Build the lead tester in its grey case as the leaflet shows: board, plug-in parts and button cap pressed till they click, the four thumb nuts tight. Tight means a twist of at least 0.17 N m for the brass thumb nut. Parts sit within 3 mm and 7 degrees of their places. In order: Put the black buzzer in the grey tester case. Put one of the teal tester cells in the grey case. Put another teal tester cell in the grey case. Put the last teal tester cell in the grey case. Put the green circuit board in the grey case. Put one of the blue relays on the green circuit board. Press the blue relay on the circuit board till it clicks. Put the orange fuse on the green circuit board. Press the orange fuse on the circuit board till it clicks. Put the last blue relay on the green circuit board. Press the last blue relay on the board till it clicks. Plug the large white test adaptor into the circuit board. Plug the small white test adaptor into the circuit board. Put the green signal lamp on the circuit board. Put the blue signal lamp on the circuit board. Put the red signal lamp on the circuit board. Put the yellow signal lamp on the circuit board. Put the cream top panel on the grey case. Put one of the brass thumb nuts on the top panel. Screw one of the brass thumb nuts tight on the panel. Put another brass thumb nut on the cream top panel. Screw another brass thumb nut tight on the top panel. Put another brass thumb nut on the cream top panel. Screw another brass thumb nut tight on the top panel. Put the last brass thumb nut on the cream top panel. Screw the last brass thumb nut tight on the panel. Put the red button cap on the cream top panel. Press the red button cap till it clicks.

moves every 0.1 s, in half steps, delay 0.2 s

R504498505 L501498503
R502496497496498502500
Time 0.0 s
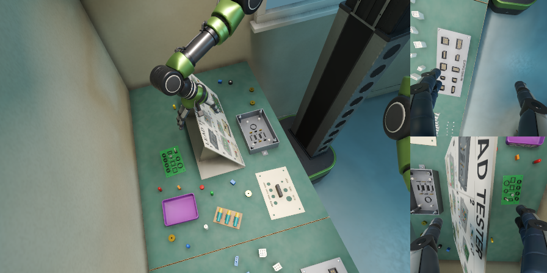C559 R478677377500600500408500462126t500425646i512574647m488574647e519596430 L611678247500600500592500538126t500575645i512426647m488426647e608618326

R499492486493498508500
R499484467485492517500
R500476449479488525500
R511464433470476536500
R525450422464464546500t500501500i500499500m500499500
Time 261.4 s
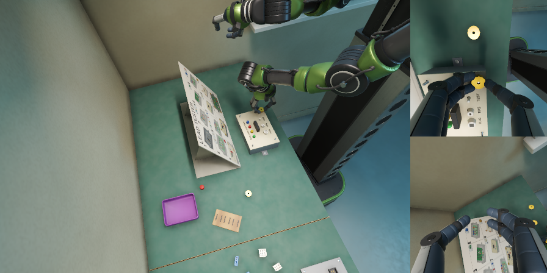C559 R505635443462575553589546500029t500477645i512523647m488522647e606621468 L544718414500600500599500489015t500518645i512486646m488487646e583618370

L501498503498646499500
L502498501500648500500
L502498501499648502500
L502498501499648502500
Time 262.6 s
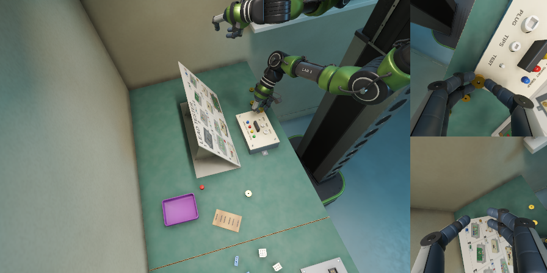C559 R505635443462575553589545500029t500477645i512523647m488522647e606621468 L544718415501600500409501458014t500518645i512486646m488488646e606628357

L501498498502596504500t500488495i500508497m500508497
L501496498502536504500t500496499i500503499m500503499
L501498498501474503500t500501500i500499500m500499500
L503498499500418500500t500502500i500498500m500499500
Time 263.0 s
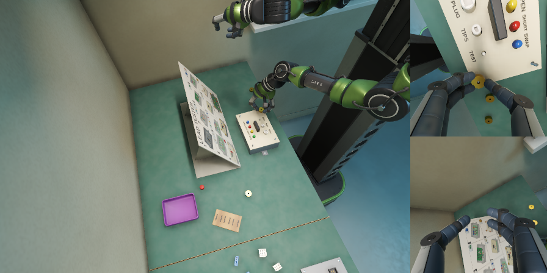C559 R505635443462575553589546500029t500477645i512523647m488522647e606621468 L544718415501600500403501525015t500518644i512485646m488487646e611629349

L501498498500382500500t500503500i500497500m500498500
L501498498500362500500i500497500m500498500
L500498500499356502500t500502500
L500498500497354501500t500501500
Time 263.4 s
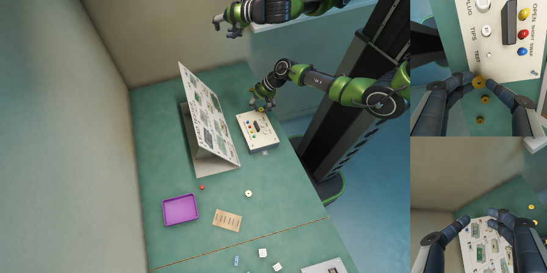C559 R505635443462575553589546500029t500477645i512523647m488522647e606621468 L544718415501600500402501479021t500522645i512483646m488485646e607628356

L500498500497354501500t500499500i500498500m500496500
L500498500498354499500t500499500i500498500m500495500
L501498498498354499500t500500501i500498500
L501498498499354497500t500501500
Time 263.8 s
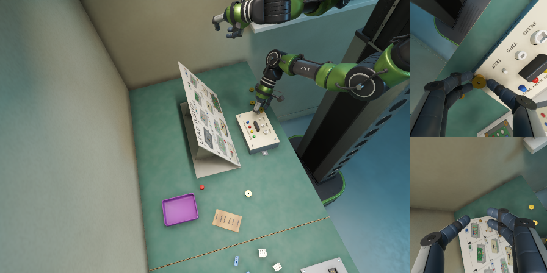C559 R505635443462575553589546500029t500477645i512523647m488522647e606621468 L544718415499600501453500412024t500522645i512480646m488482646e597623369

L502498497499356497500
L502498497499356497500
L504498498499354497500i500499500
L503498499502354497500
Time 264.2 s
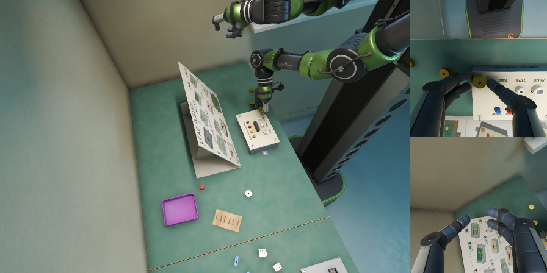C559 R505635443462575553589546500029t500477645i512523647m488522647e606621468 L543718415499600500536500407027t500523645i512479646m488479646e585616377

L503498499501354498500
L501498498503354499500m500499500
L501498498503354499500
L503498499503354499500
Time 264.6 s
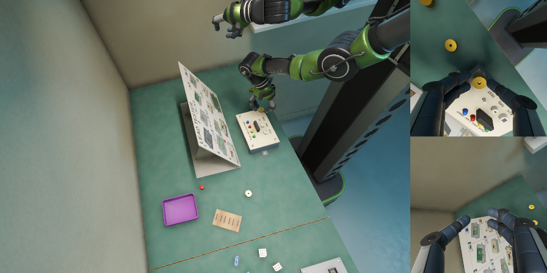C559 R505635443462575553589545500029t500477645i512523647m488522647e605621468 L544718415499600499594500467027t500523645i512478646m488479646e582617371

L503500499503354499500
L503500499503354499500
L503500499503354502500
L503498499503354502500
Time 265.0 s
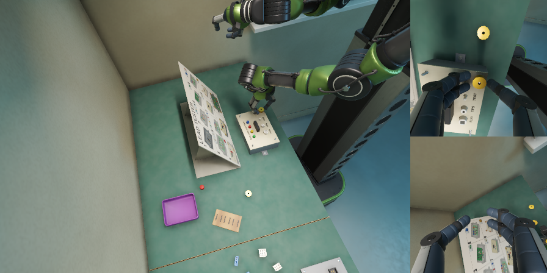C559 R505635443462575553589545500029t500477645i512523647m488522647e606621467 L543718415500600498586500551028t500523645i512478646m488478646e592624359

L503498499502354504500
L503498499502360504500
L503498499502370504500
L502498501502384504500t500492500i500508500m500509500
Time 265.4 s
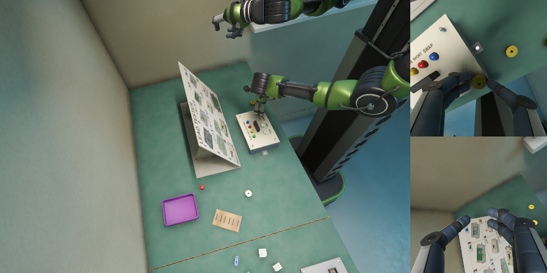C559 R505635443462575553589545500029t500477645i512523647m488522647e606621468 L544718414501600498517501598028t500523645i512478646m488478646e605628350

L501498503502400504500t500498500i500501500m500501500
L501498503502428504500t500494498i500504499m500505499
Lt500489495i500507497m500507497
L500498500t500486494i500510496m500510496
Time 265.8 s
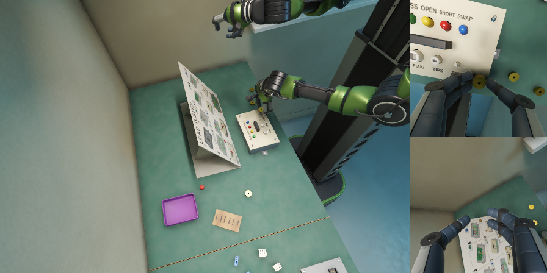C559 R505635443462575553589546500029t500477645i512523647m488522647e606621468 L544718414501600499452501588022t500521645i512481646m488482646e612629346

Li500508497
Lt500486495i500509497m500508497
hold
L502498497500516500500
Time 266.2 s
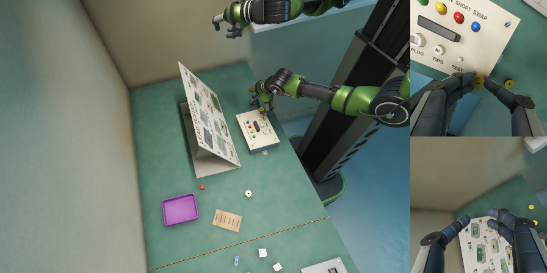C559 R505635443462575553589545500029t500477645i512523647m488522647e606621468 L544718415500600500443500582015t500517644i512484645m488485645e612630346

L502498497500542500500i500509497
L502498497500572500500
L502498497500598500500
L501498498502616501500
L501498498503632499500
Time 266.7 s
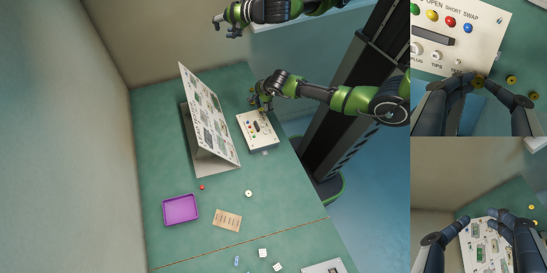C559 R505635443462575553589546500029t500477645i512523647m488522647e606621468 L544718415500600499466501594015t500518644i512485645m488485645e610629347

L501498498503640499500
L499498497501646498500
L498498499501648498500
L498496499501648498500
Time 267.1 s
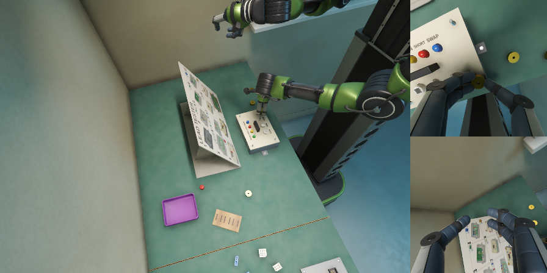C559 R505635443462575553589546500029t500477645i512523647m488522647e606621468 L544718415499600499541501591015t500518644i512485645m488486645e599627354

L498496499499646497500
L498496499499646497500
L497496501499646497500
L499496502499648497500
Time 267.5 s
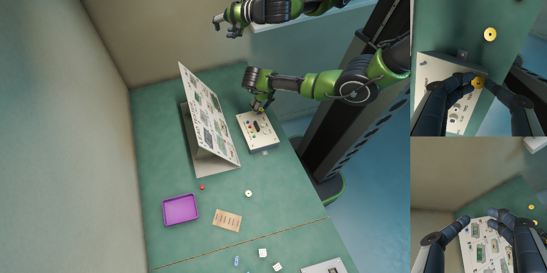C559 R505635443462575553589546500029t500477645i512523647m488522647e606621468 L544718414499600500596501528015t500518644i512485645m488486645e587621365

L499496502499648497500
L499496502498648499500
L499496502498648499500
L501496503500648500500
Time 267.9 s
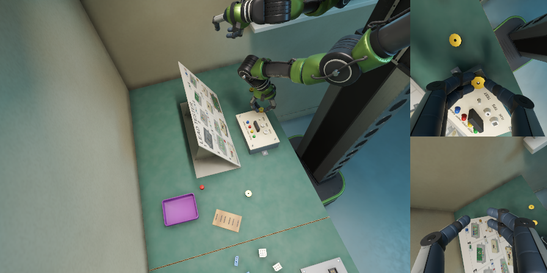C559 R505635443462575553589546500029t500477645i512523647m488522647e606621468 L544718414500600500583500445015t500518644i512485645m488486645e582615375

L501498503500646500500
L501498503500646500500
L501496503499648502500
L502496501499648502500
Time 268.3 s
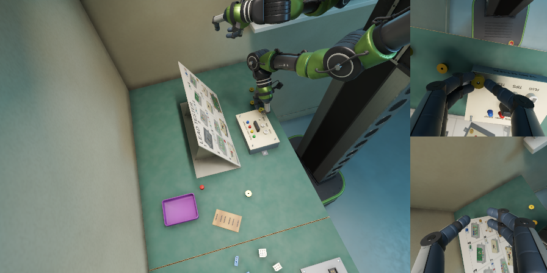C559 R505635443462575553589545500029t500477645i512523647m488522647e606621467 L544718414500600501512500401015t500518644i512485645m488486645e590619374

L503498502499648502500
L503498502499648502500
L503498502501648503500
L503498499501648503500
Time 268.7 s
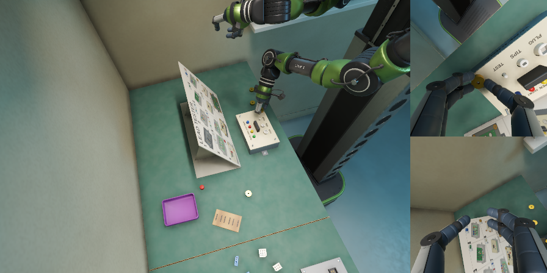C559 R505635443462575553589545500029t500477645i512523647m488522647e606621467 L544718414501600500432500426015t500518644i512485645m488486645e602626363

L503496499502640501500
L503496499501622503500
L503496499502586504500t500490497i500506499m500504499
L503498499502524504500t500498500i500501500m500501500
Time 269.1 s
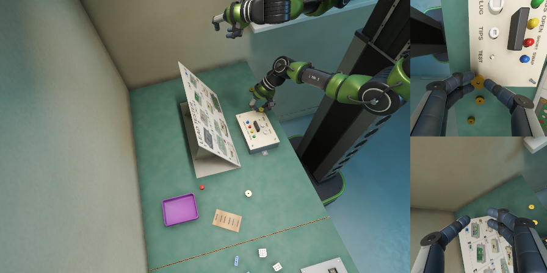C559 R505635443462575553589545500029t500477645i512523647m488522647e606621468 L544718415501600499400501502015t500518644i512485645m488486645e610629351

L503498499502462501500t500501500i500499500m500499500
L503498499500410500500t500502500i500498500m500498500
L503498499500378500500
L501500498500360500500
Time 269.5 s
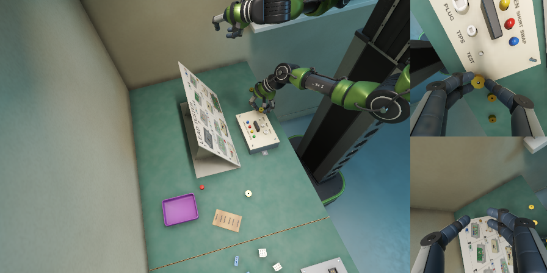C559 R505635443462575553589546500029t500477645i512523647m488522647e606621468 L544718415500600500401500512018t500520645i512484645m488484645e610629351

L500500500499354502500t500499499
L500498500497354501500i500500499
L500496500498356499500t500499499
L500496500498356499500
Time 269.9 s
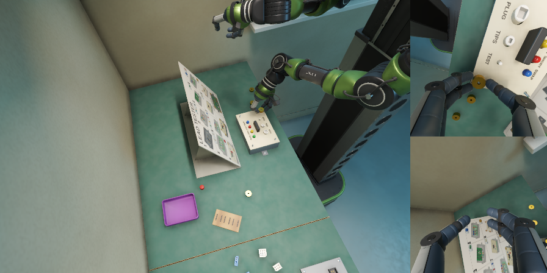C559 R505635443462575553589546500029t500477645i512523647m488522647e606621468 L544718415499600501423500436021t500521644i512482646m488483645e602625364

L503498499499354497500
L503498499499354497500
L503498499499354497500t500498500
L501496498499354497500
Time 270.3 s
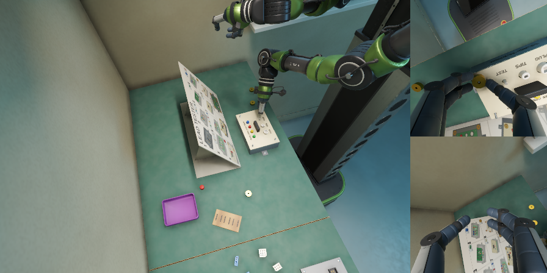C559 R505635443462575553589546500029t500477645i512523647m488522647e606621468 L544718415499600500498500400021t500521644i512483645m488483645e590618375

L501498498501354498500
L501498498501354498500
L500498500501354498500
L500498500501354498500
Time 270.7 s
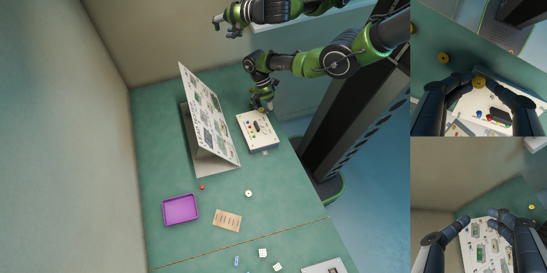C559 R505635443462575553589546500029t500477645i512523647m488522647e606621468 L544718415499600499575500434021t500521644i512482645m488483645e582615375

L501498498503356499500t500498499
L501498498502356501500
L501498498502356501500
L503498499502354501500t500497499
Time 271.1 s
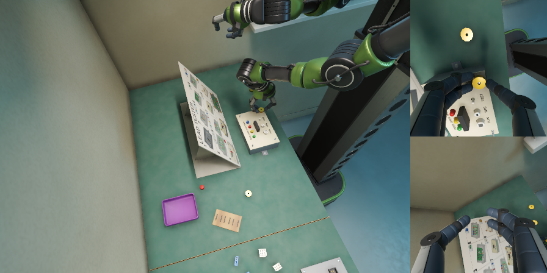C559 R505635443462575553589545500029t500477645i512523647m488522647e606621467 L544718415500600499599500515021t500521644i512482645m488483645e587621364

L504500498503354499500
L504500498502354501500
L502500497502358501500
L502500497501364503500m500501499
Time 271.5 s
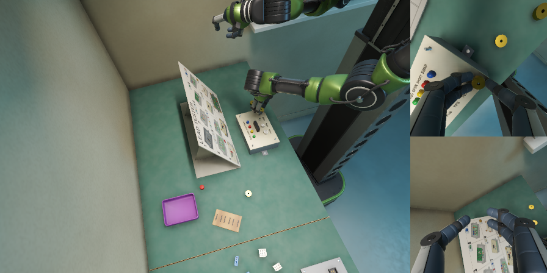C559 R505635443462575553589545500029t500477645i512523647m488522647e606621468 L544718415501600499553500585020t500520644i512482645m488483645e600627353

L504500498501374503500t500503501i500498502m500500501
L503500499501388503500t500503502i500501502m500502502
L502498501501406503500t500503502
L500498500502436504500t500502501i500504501m500504501
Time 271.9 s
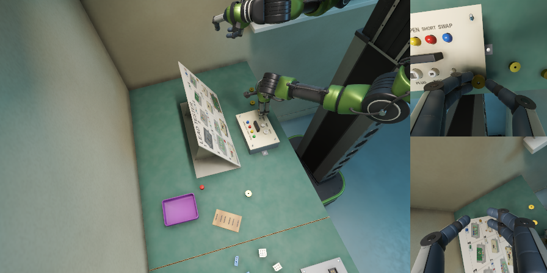C559 R505635443462575553589546500029t500477645i512523647m488522647e606621468 L544718414501600499476501597022t500521644i512481646m488483646e610629347

Li500505500m500504500
L502500501501488503500t500497499i500501499m500503499
Lt500490497i500505498m500507497
Lt500485495i500509496m500512495
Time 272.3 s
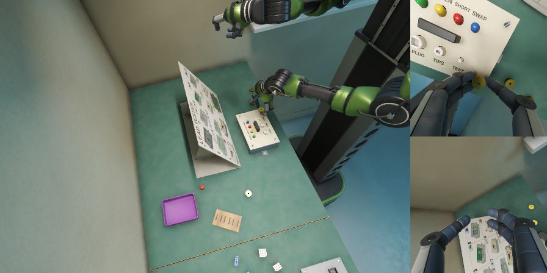C559 R505635443462575553589546500029t500477645i512523647m488522647e606621468 L544718414500600501443500582022t500524646i512485647m488485647e613630345

Lt500486495i500511496m500513495
L500498500500502500500m500512495
L501498498500522500500m500512495
L501498498500548500500
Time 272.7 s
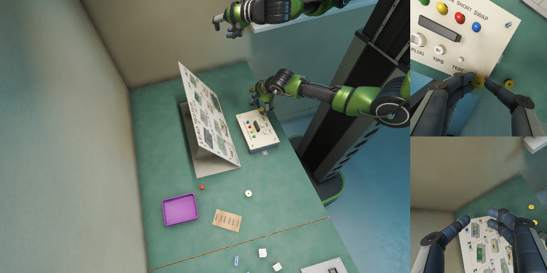C559 R505635443462575553589546500029t500477645i512523647m488522647e606621468 L544718415500600500443500582015t500518644i512486646m488486646e612630346

L501498498500578500500t500487495i500511496m500513495
L501498498500600500500t500485494i500512495
L500498500500618500500
L500498500501632498500m500513495
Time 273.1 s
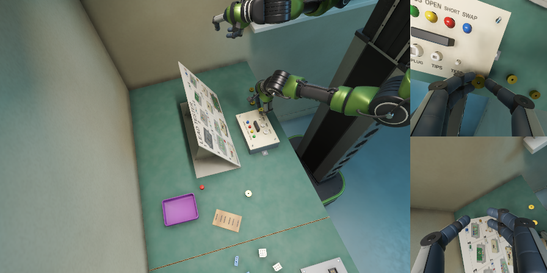C559 R505635443462575553589546500029t500477645i512523647m488522647e606621468 L544718414500600500469500595015t500519644i512486646m488487646e610629347

L500498500501640498500
L500498500501644498500
L500498500501646498500
L500498500501646498500
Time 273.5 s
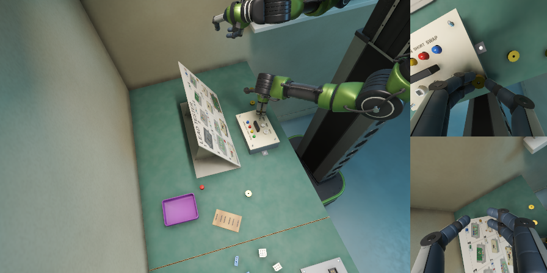C559 R505635443462575553589546500029t500477645i512523647m488522647e606621468 L544718414499600499544501590015t500518644i512486646m488487646e599627354

L500498500499646497500
L500498500499644497500
L500498500499644497500
L502498501498644499500
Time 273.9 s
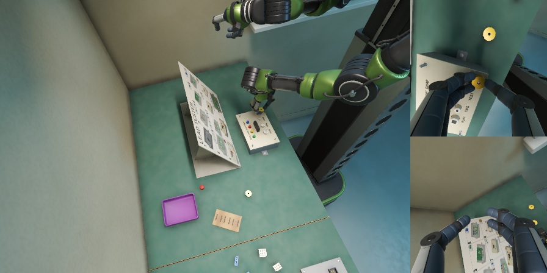C559 R505635443462575553589546500029t500477645i512523647m488522647e606621468 L544718414499600500597501525014t500519644i512487646m488487646e586621365

L502496501498646499500
L502498501497646501500
L502498501497646501500
L502498501497646501500
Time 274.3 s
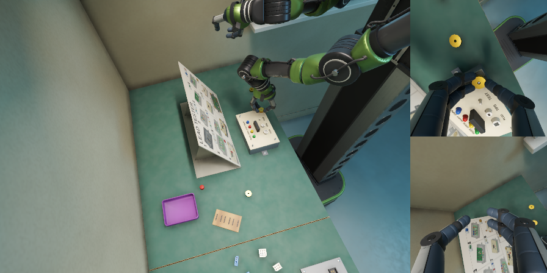C559 R505635443462575553589545500029t500477645i512523647m488522647e606621468 L544718414500600501583501444015t500519644i512487646m488488646e582615375

L502498501497646501500
L503498499499646502500
L503498499499646502500
L503498499499646502500
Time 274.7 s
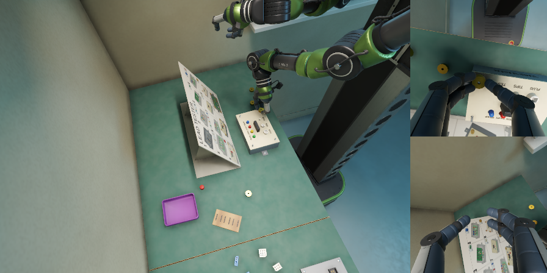C559 R505635443462575553589545500029t500477645i512523647m488522647e606621468 L544718415501600500511500401014t500519644i512487646m488488646e590619375

L503498499499646502500
L503498499501646503500
L501498498501636503500
L502498497501616503500
